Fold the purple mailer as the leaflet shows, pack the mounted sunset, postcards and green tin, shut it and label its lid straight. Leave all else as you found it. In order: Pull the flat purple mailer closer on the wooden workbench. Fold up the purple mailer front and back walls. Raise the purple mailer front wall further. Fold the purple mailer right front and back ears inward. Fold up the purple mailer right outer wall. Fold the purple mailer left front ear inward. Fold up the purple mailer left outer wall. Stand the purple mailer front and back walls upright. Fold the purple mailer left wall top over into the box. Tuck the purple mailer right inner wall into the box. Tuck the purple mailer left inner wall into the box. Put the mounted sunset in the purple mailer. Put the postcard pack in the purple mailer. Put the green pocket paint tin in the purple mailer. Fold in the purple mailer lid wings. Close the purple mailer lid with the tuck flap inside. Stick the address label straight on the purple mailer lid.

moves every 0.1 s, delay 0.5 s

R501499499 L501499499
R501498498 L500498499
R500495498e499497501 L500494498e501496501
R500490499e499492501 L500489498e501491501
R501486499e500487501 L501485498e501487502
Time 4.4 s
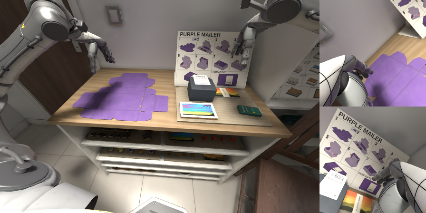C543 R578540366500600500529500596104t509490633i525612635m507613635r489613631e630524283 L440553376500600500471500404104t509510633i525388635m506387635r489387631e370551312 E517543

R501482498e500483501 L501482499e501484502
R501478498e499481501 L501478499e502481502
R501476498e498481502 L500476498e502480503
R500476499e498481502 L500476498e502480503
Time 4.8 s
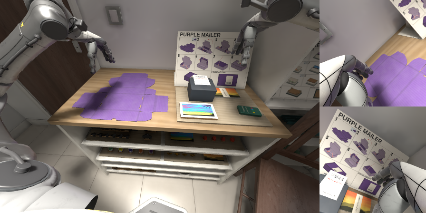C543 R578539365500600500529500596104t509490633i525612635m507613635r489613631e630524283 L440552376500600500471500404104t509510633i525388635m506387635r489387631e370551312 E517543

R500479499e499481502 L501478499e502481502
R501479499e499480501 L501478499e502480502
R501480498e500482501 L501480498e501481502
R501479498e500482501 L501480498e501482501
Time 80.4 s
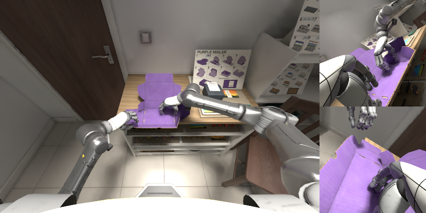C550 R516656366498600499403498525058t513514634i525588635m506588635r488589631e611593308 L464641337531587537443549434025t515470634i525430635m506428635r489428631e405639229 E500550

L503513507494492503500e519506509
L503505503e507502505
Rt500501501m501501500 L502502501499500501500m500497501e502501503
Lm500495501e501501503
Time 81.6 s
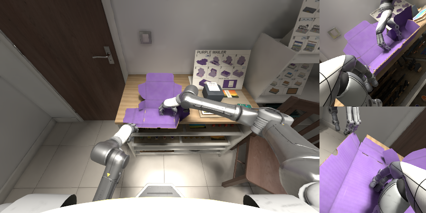C549 R516657368500600500403500526059t512513634i525588635m507588635r488589631e608595310 L463656330512594533468535412026t515471634i525428635m506430634r489428631e434643211 E500550

Rt501518498i500492500m499496500 L500492524494513503500m500488504
Rt502529495i499486498m500493499 L501494525495513503500m500484505
Rt502528496 L503496525495513503500m500482506
Rt501521498i500494500m500498500 L506497524495513502500m500480506
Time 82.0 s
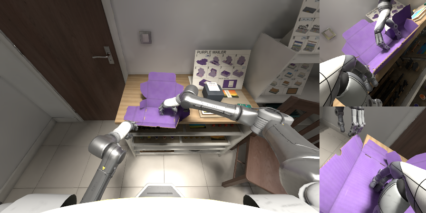C549 R516657368500600500403500526061t512511634i524588635m507588635r488589631e609595310 L461656335513595529459531414025t515471634i525428635m507431634r489428631e422643219 E500550

Rt500503500i501508501m500503501r500494500 L510499523496513501500m501478506
Rt500499500i501513501m500506501r501500500 L513502521496514501500m501478506
Ri501515501m500508501r500501500 L515501519497514501500m502488502
Rt500501501i501513501m500508501 L517497514499513501500m501496500
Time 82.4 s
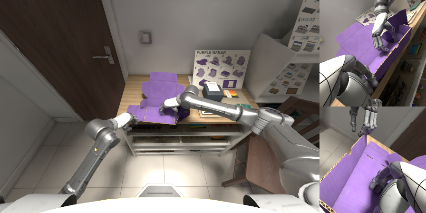C549 R517658368500600500403499526052t513513634i524579634m506583634r488589631e609595310 L460651344513597521443525422023t515471634i525428635m506437632r489428631e405640240 E500550

Ri501511501m500507501 L519498510500513500500m500508498
Rm500505501 L514499509501510499500i501496501m499512497r500499500
Rt501504501 L490498512503499496500i501496501m499511497
Ri500501500 L470497513506490493500t500503500i501494501m500504499r500497500e495504480
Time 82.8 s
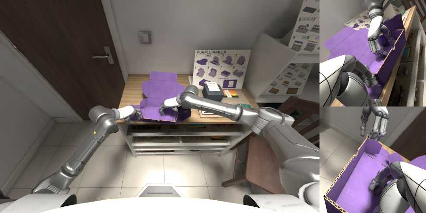C550 R516657368499600500403500526055t512512633i524582634m506584634r489587631e609595309 L464650353515598515429521433033t515471634i524429635m506416639r489428631e398634256 E500550

Rt501505500i500497500 L468500505508487492500e500510466
Ri500495500m500502501 L475502497509487491500i500498500m500499500r500498500e506513458
Rt501506500i499494500 L480502493510487491500t499503500i500498500m500497500r500496500
Ri499494500 L483503490511487491500t500501500i499500500m500498500r500498500
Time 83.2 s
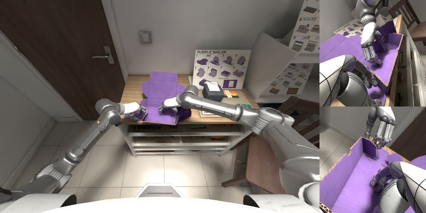C550 R516657367499600500403499526065t512511634i525594636m506589635r488589631e609595309 L470649357518597513420523445030t515471634i525428635m506423636r489427631e396630268 E500550

Rt501507500 L485505488512487492500t499504500i500497500m500496500r500495500
Ri500497499m500501501 L488506487512488492500t500501500i500500499m500499500r500499500
Rt501507500 L491508486512489492500t499504500i500496500m500496500r500496500
Rt501508500i500499500 L494509485513490492500t500501500i500499500m500499500r499500500
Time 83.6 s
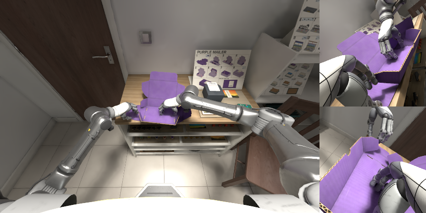C550 R516657367499600500403499526064t512511634i525592636m506589635r488589631e609595309 L458649360527592528435539435034t515474634i525423636m507425636r489424631e396633255 E500550

Ri500501500 L496510484513491493500t499504500i500496500m500496500r500497500
Ri500502501m501500501 L499511483513492493500t500501500i500499500m500499500r500499500
Rt501509500 L501512483513493493500t499504500i500496500m500496500r500496500
Rm501499501 L502513483514493494500t500501500i500499500m500499500r500499500
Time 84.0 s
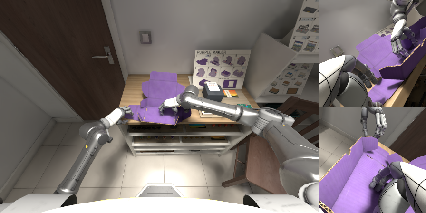C550 R516657368499600500403499526061t512511634i525587635m506590635r488589631e609595309 L452650356532581549454558433039t514477634i525422635m507421636r489420631e403639234 E500550

L503514484514493494500t499504500i500496500m500496500r500496500
Rt502510500 L504517485514493494500t500501500i500499500m500500499r500499500
Rm500498501 L505520487514494494500t499504500i500496500m500496500r500496500
L506523489515494494500t500501500i500499500m500499500r500499500
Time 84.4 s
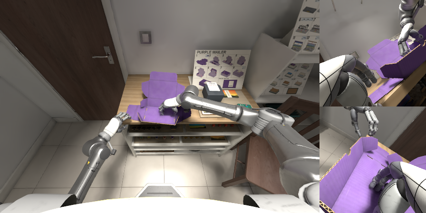C550 R516657368499600500403499526061t512512634i525588636m507590635r488589631e609595309 L450655349532565569471576442046t514480634i525418636m507418636r489417631e408638215 E500550

Rt502511500m500498500 L507527493516494494500t499504500i500496500m500496500r500496500
L509531498517494495500t500502500i500499500m500499500r500499500
Rt502512500m500498500 L511535502517495495500t499505500i500496500m500496500r500496500
Rm500497500 L511532504515496496500t499507500i500494500m500494500r500494500
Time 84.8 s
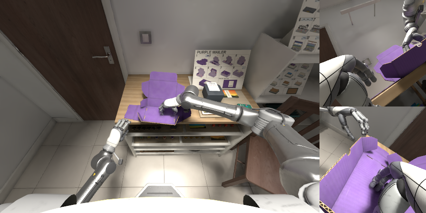C550 R516657368499600500403499526061t512512634i525588636m507590636r488589631e609596309 L451660343530548583482588456051t513482634i525415636m507416635r489415631e404635212 E500550

Rt502512500 L507518503508498498500t499509500i500491500m500490500r500490500
Lt499509500i500491500m500491500r500491500
Rt502513499
Rm500496500
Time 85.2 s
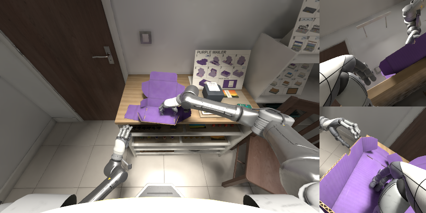C550 R516657368499600500403499526061t512512634i525588636m507590636r488589631e609596309 L454671341524523594494597478057t513486634i525412636m507412635r489412631e404638221 E500550

Rt502513499
Rt502514499i500500499
Rm500496500 L499500500
hold
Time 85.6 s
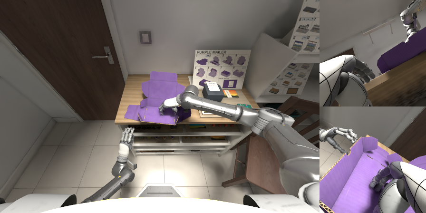C550 R516657368499600500403499526061t512512634i525588636m507590635r488589631e609595309 L456677342522512597497599489077t511496634i525402636m507402636r488401631e413642232 E500550

Rt502514499
hold
Rt502515499i500500501
Rt502514499m500497500r500501500
R490503496
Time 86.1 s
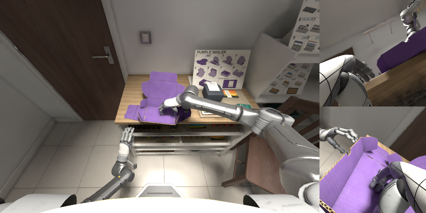C550 R516657368499600500403499526060t512512634i525588635m507589635r488589631e609595309 L456677342522512597497599488081t511498634i525401636m507401636r488400631e413642232 E500550

R477494493499501502500i500501500
R464491491500502501500t502510499i500502499m500501500r500502500 L499500500
R456493489t500499501i500497500m500499500r500497500
R458499483501501500500t498489501i501500500m500503500r501500500
R464504477t498487501i500502500m500504500r500502500
R478504477501499500500t498490500
R493501480500496500500
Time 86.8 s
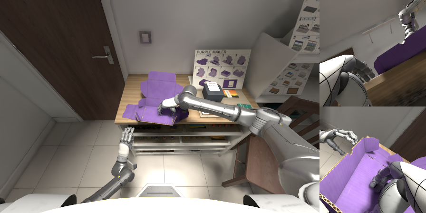C550 R512657366499600499404499526049t514523633i525589636m507586635r488589631e606596310 L456677342522513597497599488081t511498634i525401636m507401636r488400631e412642231 E500550

R502500482500494501500
R504500483500494501500t500499500
R504500483500494500500
R503500484500494500500i501499500
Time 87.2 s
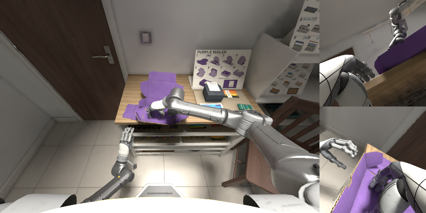C550 R494656359499600500404499528057t513516634i525589635m507589635r489590631e596602311 L456677342522512597497599488081t511498634i525401636m507401636r488400631e413642231 E500550

R509498500
R517495521499500500500m500499500r500499500
R528495529499503500500t500503500i500498500r500498500
R538498525500505500500t500500499i500499500r500499500
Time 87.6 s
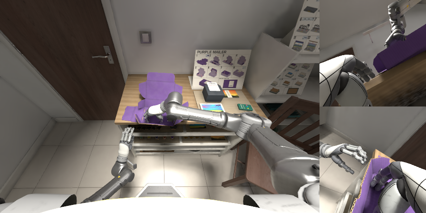C550 R493657352498600500402498521064t512511634i524591635m507591635r489592631e597603310 L456677342522512597497599488081t511498634i525401636m507401636r488400631e413642231 E500550

R542498520500506501500t500501500i499499500r500498500
R543499518500506501500t501512499i499493500m500496499
R530503512500504500500t500501500i500499500m500499500
R512507505t500499500m500499500
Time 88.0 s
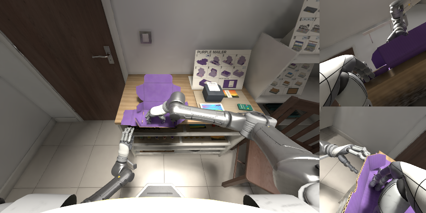C550 R498655354498600500401499517064t512511634i525591635m507590635r489591631e602599311 L456677342522512597497599488081t511498634i525401636m507401636r488400631e413642231 E500550

R502509500
R499510499
R500510499
Rt500498501
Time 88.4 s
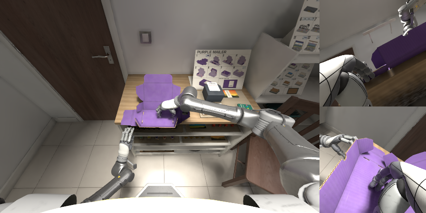C550 R514655362497600500403497524059t513514634i525588635m507589635r489589631e611595307 L456677342523512597497599488081t511498634i525401636m507401636r488400631e412642231 E500550

hold
hold
L500500507e499501507
L500499513500499500500e500501512
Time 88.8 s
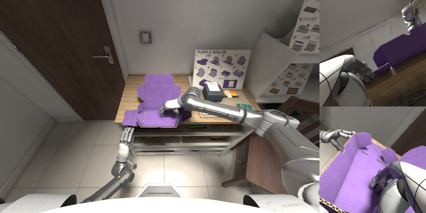C550 R517657364498600500403498526058t513514633i525588635m507588635r489589631e612596307 L456677342522512597497599488081t511498634i525401636m507401636r488400631e413642231 E500550

L501499515
Rm500501501 L500498513500499501500
L498489509503501504500
L497480506504504508500
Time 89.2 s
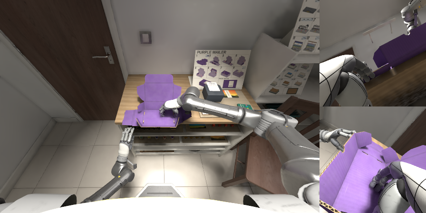C550 R517658365499600500403499526058t513514634i525588635m507588635r489589631e611596308 L456678342522512597497599488081t511498634i525401636m507401636r488400631e413642232 E500550

L496477504502507511500
L497477502499509513500
L500478500495508514500
L502480499492507514500m499498500
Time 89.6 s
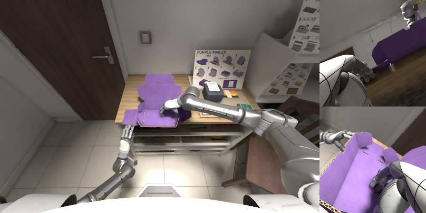C550 R517657365499600500403500526059t513514634i525588635m506588635r489589631e611596308 L456677348521512597497599488081t511498634i525401636m507401636r488400631e413642237 E500550

Rm501502501 L504481498490506514500m499498500
Rt500498501 L506482498489505514500
L508484497489503513500i501496499
Ri500500501m501503502 L510485497489502513500i501495499
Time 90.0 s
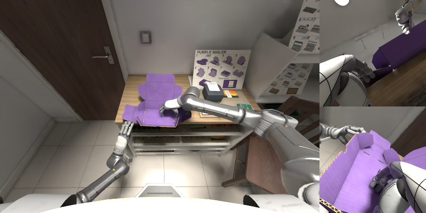C550 R517657365499600500404499526059t512513634i525588635m506588635r489589631e611596308 L454668350528513595481598492080t511498634i525402636m507402635r489400631e403639236 E500550

L512486497489501513500
Rt500499500m501504501 L513487497489500514500i501494499m500501500
L514488496488498514500i501494499
L515490496489496513500i501494499
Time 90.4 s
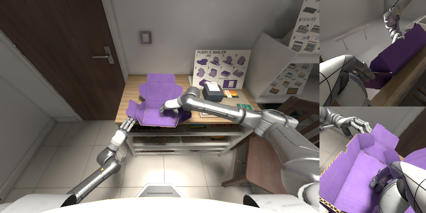C550 R517657365499600500404499526059t512513634i525588635m506587635r489589631e612596308 L456661349531533589459589481080t511498634i524404636m506400635r488400631e393633229 E500550

L518493497489495513500
Ri499499499m500504501 L519495497489495513500i501494500
L518498497491495511500i502493500
L516500498494495508500i503492500e537506502
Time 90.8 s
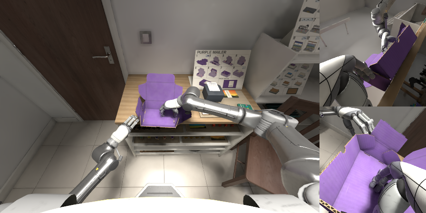C550 R517657365499600500404499526059t512513634i525589636m507587636r489589631e611596308 L461656347522555580440572466080t511498634i525403635m506400635r489400631e405637218 E500550

Ri501501500 L511501500497497505500i504491499
hold
Li505489499
Li506489499
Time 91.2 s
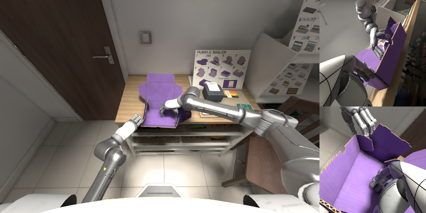C549 R517657365499600500403499526059t512513634i525588636m507588636r489589631e611596308 L465653345506569572431555453079t511498634i523404635m506401635r489400631e424642215 E500550

Rm499503500 L502502500499501499500i506488498
L490501500497500493500i506488498e473497503
L476501500494499487500e456494504
Rt500499500 L469503500491497486500i503493499
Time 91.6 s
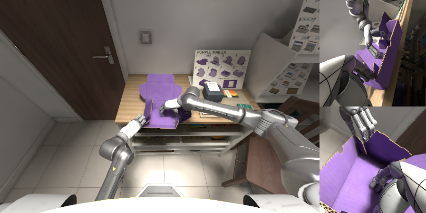C549 R517657365499600500403499526059t512513634i525588635m507588635r489589631e611595308 L468653345497572569430548446079t511498634i523404636m506401635r489400631e434644215 E500550

L468505499487495488500i501498500
Rm500501501 L468505498485494490500i499501500
L470503498486494492500i497506501
Rm500500501 L482502499491496495500i496508501
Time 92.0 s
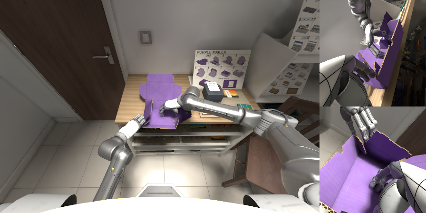C550 R517657365499600500403499526060t512513634i525588635m506590635r489589631e611595308 L466653344500574567433550445082t511498634i526399635m506401635r489400631e429643215 E500550

hold
hold
hold
hold
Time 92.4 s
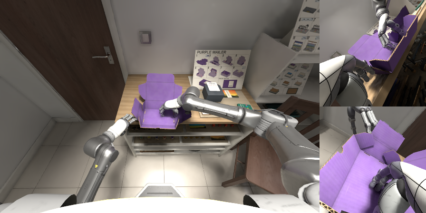C550 R517657365499600500403499526060t513513634i525588635m506590635r489589631e611595308 L452655343510584554447550432085t511498634i529392634m506401635r489400631e416641217 E500550

R500490497499503502500t500499501m501500501r500501500 L496494507493501499500t500501500i500501500
R498474496499506502500t499497501i500502500m501502501r500502500 L491487514486502498500t500498500i500502500m500501500
R492471495500511501500t500498500m500501500 L489483516484503497500t500499500r500499500
R488481493499515501500m500501499r500502500 L488483515484503497500t500500499i500499500m500499500
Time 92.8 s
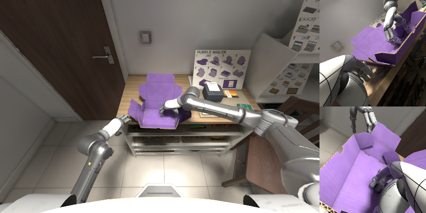C550 R517657365499600500403499526060t512513634i525588635m506589635r489589631e611596308 L448656343513587547452547426081t511498634i525400635m506401635r489400631e414640218 E500550

R488489492499517501500t500499499i500503500m500502499r500502500 L488484515484503497500t500502499i500497500m500498500r500498500e474488549
R488493492499518500500r500502500 L489485516483502497500t500503500m500497500
R489495493499518500500t500497500i500503500m500503500r500503500 L492486516484502496500i500498500
R488497493499518501500t500499500i500501500m500501500r500501500 L493488517484502495500t500501500
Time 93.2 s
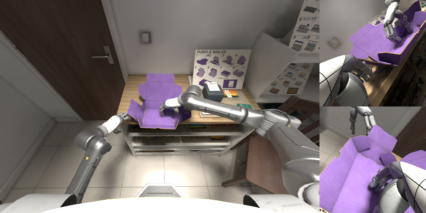C550 R516651363498600499405498532063t512511634i525589635m507590636r489590631e613595306 L445653346515592535451538422080t511497634i525402635m506401635r489400631e404639230 E500550

R488498492499518501500t499496500i500503500m500503500r500504500 L494490518484502495500t500501500i500499500m500499500r500499500
R489498492499518500500t500499500i500501500m500501500r500501500 L496492519485503494500i500498500m500498500r500498500
R489497493499518500500t499496500i500504500m500504500r500504500 L498494519486503493500
R488497493499518500500t500499500i500501500m500501500r500501500 L499496519486502492500t500501500
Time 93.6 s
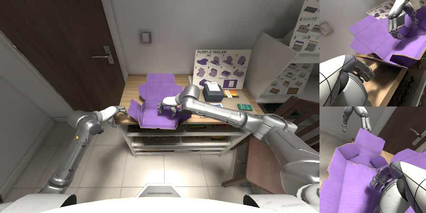C550 R512646361497600498415498553066t512510634i525592635m507592635r489592631e611600304 L441647351520597513449522417083t511499634i525399635m506399635r488399631e396635246 E500550

R488498492499518500500t499496500i500504500m500504500r500504500 L501498520486501492500r500499500
R488498492499517500500t500499500i500501500m500501500r500501500e477513500 L503500520487501491500t500501500i500499500m500499500r500499500
R489497493499517500500t499496500i500504500m500504500r500504500 L505501520487501490500t500501500r500499500
R489497493499518499500t500499500i500501500m500501500r500501500 L507502520488501490500t500501500i500498500m500498500r500498500
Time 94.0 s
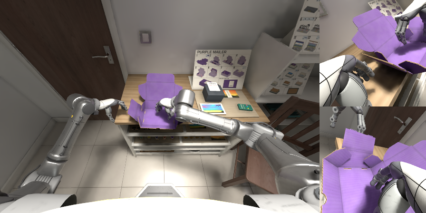C550 R507645358495600497433499575072t511507634i525595635m507595635r489596631e604609300 L439643358528595489447506415086t510500634i525398635m506398635r488397631e391628264 E500550

R489498492499518499500t499496500i500504500m500504500r500504500 L509503519489502490500t500501500i500499500
R488498492499517500500t500499500i500501500m500501500r500501500 L512504518490502489500t500501500i500499500
R488498493499517500500t499496500i500504500m500504500r500504500 L514506517490501488500t500501500
R488498493499518500500t500499500i500501500m500501500r500501500 L516507517491501487500t500501500i500499500m500499500r500499500
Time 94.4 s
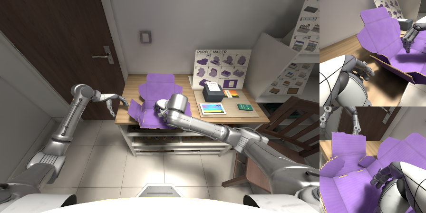C550 R502644355493600497456500590078t511504634i525598635m507598635r488599631e595617299 L440642366539586468444494417089t510501634i525397635m506397635r488396631e392622279 E500550

R487499492499518500500t499496500i500505500m500505500r500505500e469505500 L519508516492501487500t500501500
R486500492498517499500t500499500i500502500m500502500r500502500e472500504 L521509515493501487500t500501500i500499500m500498500r500498500
R483503493498517499500t499496500i500504500m500505500r500505500e468501504 L525509514493501487500t500501500
R479510495499515500500t499497500i500503500e466504499 L530509512493501488500
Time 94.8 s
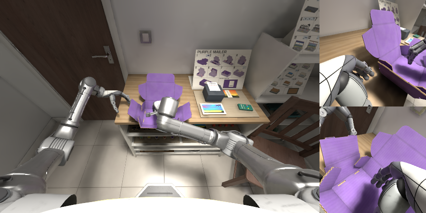C550 R497643352492600497482502598084t510501634i525601635m507601635r488602631e583622297 L444643374551571451440489421092t510503634i525395635m506395635r488394631e398617293 E500550

R479525498500509500500e476505494 L538508505495500492500
R483536500t500499500e487505493 L542506498498500496500
R491530500 L528503496
R498518500499499500500t500502500i499498500m500498500r500499500 L510500497t500498500i500502500m500501500r500502500
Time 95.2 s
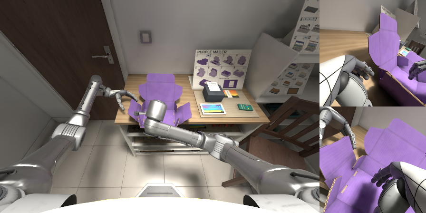C550 R491643350491600497510504599091t510498634i525605635m507605635r488605632e570625297 L453647381563551441436491424094t510504634i525394635m506394635r488393631e409611306 E500550

R501506502495500501500t500505501i499497501m500499500r500495500 L501499495499499500500t500496501i500503501
R501501504490500501500t500510502i499495501m500497501r500494500 L501499493498499500500t500487501i499507501m500504500r500504500
R502500505487500502500t500511501i500494501m500496501e498490513 L501499493498500500500t501473501i499516502m500508500
R502500505487500502500t500511501r500497500e502485518 L502499492497499500500t501469499i499518501m500509500r500505500
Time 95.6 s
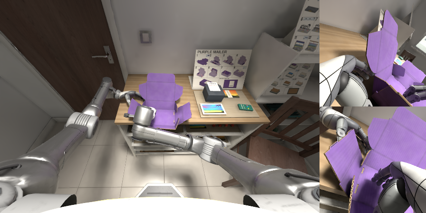C550 R482653349491600497525505597098t509494634i525608635m507608635r488608632e560627295 L468650384568537437434494425096t510505634i525393635m506393635r488392631e422607314 E500550

R502501504489500501500t500510500i500496500m500496501e502487516 L503497492498495502500t501465495i499521500m500510500
R502502503491501501500t500510500i500495500m500495501r500497500e502490513 L503495490500492504500t499484498i499510500m500504500
R502502502492501501500t500511500i500494500m500495501r500497500 L503495489500492503500t500488495i500517496m500516498r500503500
R502502501491500501500t500511500i500493500m500494501r500495500e501491510 L503496490499494502500t499497498i500513497m500514499r500503500
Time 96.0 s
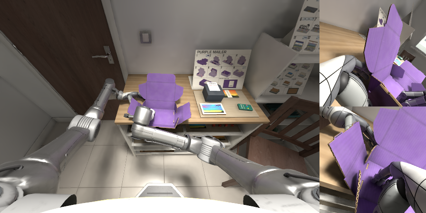C550 R481656351490599492525511596093t510497634i524605636m507607634r488604632e558627296 L471650383569536437434493425089t510500635i525396636m506394635r488394631e422610313 E500550

R502502502490500501500t500513499i500492500m500494501r500495500e502489512 L504497490498496501500t499500500i501504500m500502500r500501500
R502502503489500501500t500513498i500492499m500494500r500494500e500488512 L503498491498498500500t499503502i500496502m500490501r500499500
R502501503489500501500t500515498i500491499m500493500r500493500e499489511 L503500490497500499500m500488501r500497500
R502500503490500501500t500515498i500490499m500491500r500491500e499489510 L502500490497501499500t499503501i500499500
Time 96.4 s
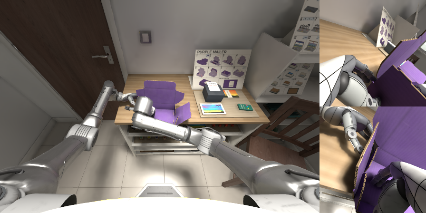C550 R481654352489597477526525593076t511508635i525598636m507602634r489600631e558621303 L472649379572538442441489420039t516464633i523413637m506405635r488399631e417620301 E500550

R501499502494500501500t500509499m500492500r500490500 L502500493i500501500m500496500r500497500
Rt500505499i500499499m500496500 L503500495t499504500i500503500m500496500r500496500
R502498501499500501500t499495500i500505500m500501500r500501500 Lt498511501i500502500m500493500r500494500
Rt498490501i501509501m500506501r500506500 Lt496523500i500501499m500490500r500491500
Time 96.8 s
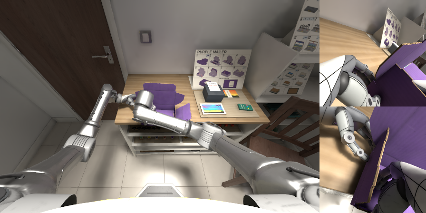C550 R481654353488594467526535590058t513517634i524589636m507593635r489595631e558617307 L472649377575538445446486417036t516464632i524414637m506411635r488401631e416623296 E500550

Rt498487501i500511501m500509501r500510500 Lt495529499i500501498r500492500
R501496500505500500500t498485499i500512500m500510500r500510500e506495505 Lt496526498i500502499m500496500r500496500
R500493500512500500500t498487499i500514500m500510500r500508500e514492508 Lt498510499i500501499
R500490500516499500500t499492499i500510500e516489510 Lt500497501i500500501m500504500r500504500
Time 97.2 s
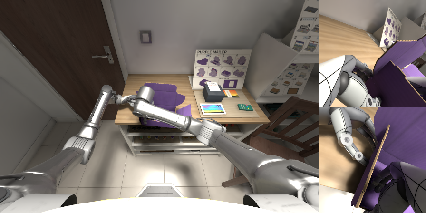C550 R481654353487590459526543586045t514520634i524580635m506584635r489584632e558615309 L472649375575536445446485417048t516468633i524405637m506403635r488397631e416624294 E500550

R500490499517499500500i500503500r500503500e515488510 Lm500508500r500508500
R500491499518499500500i500499500e512491507 Lt501494501m500510500r500510500
R500492499517499500500i500501500e507497502 Lt500492500i500506500m501500500r500511500
R499492499517499499500t500513502i500496501m500497500r500497500e504500500 Lt500494500m500496500r500509500
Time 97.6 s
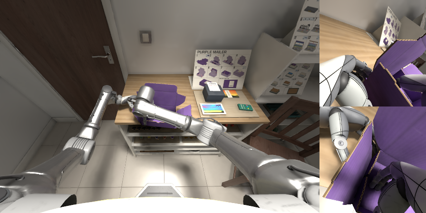C550 R482653354487591462526541588070t511505634i525591636m507592635r489593632e559614310 L473649374575536444446485418082t511497633i525403635m506393636r488388631e416624294 E500550

R499493498517498499500t501523502i500491501m500494500r500496500e503500500 Lt500493500i500508500m500498500r500508500
R499493498517498499500t501523501e502500500 Lt500494500i500507500m500502500r500505500
R499493498517498498500t500520500i500492500m500496500e501500500 Lt500495500r500503500
R499494498517498498500t499511499i500498500m500499500e500499500 Lt500497500r500502500
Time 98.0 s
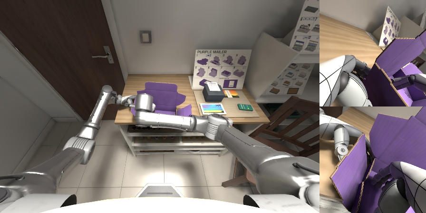C550 R481649355488599490525513596086t510497633i525599636m507598635r489599632e566610313 L473649374575536444445485418077t511494634i525402636m506402636r488397631e416624294 E500550

R498494498518498498500t499502499i500502499m500501500r500501500e499499501 Lt499498500r500501500
R498494499518498498500t499492499i500510499m500507500r500505500e498499501 Lt499499500
R498495498517497498500t499496499i500505499m500502500r500501500e498499501 Lt499499500
R498495497517497497500t499496500i500506500m500504500r500503500e497498502 Lt500496500i500509500m500503500
